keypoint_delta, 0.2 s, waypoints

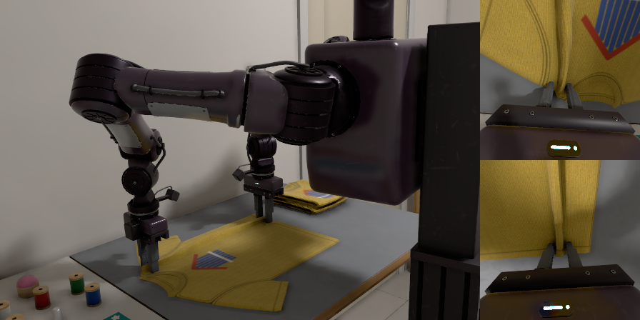R 47 480 1248, 0 100 1, -70 -1 71, 25. L -230 480 978, 0 100 0, 70 0 -71, 25. Base. Camera 494, -1 24 97, 100 5 0

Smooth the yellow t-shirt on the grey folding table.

R503503498496499503504499495 L502503496498500504504500497 B500500500
